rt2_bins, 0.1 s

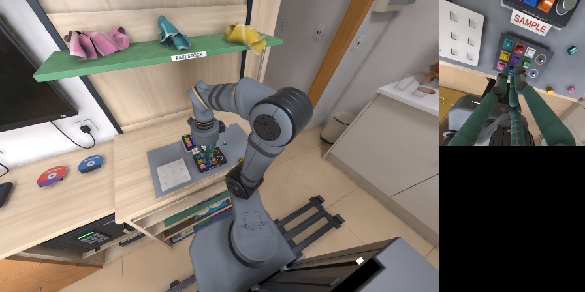R 389 22 67, 0 0 -100, 89 -45 0, 15. Base. Head -24 48. Camera 12 136 581, 61 -28 -74, -41 -91 0

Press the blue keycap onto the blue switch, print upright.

0 128 128 128 128 128 128 238 128 128 128 128 128
